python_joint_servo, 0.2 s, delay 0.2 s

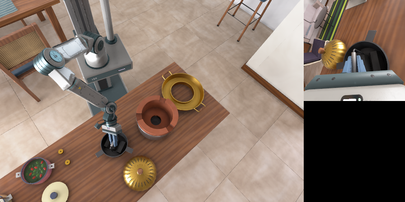R joints 47 55 50 120 -141 46 -16, 641 -102 87, 71 -21 -67, -65 -58 -50, 15. Torso joints 522. Base. Camera 924 -79 1143, -37 25 -89, 43 90 7
arm.servo_j([0.824, 0.959, 0.865, 2.098, -2.462, 0.808, -0.274])
arm.gripper.move(0.015)
torso.move(0.522)
base.move(0.000, 0.000, 0.000)

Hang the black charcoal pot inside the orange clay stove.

arm.servo_j([0.825, 0.790, 0.919, 2.103, -2.233, 0.755, -0.345])
arm.gripper.move(0.000)
torso.move(0.523)
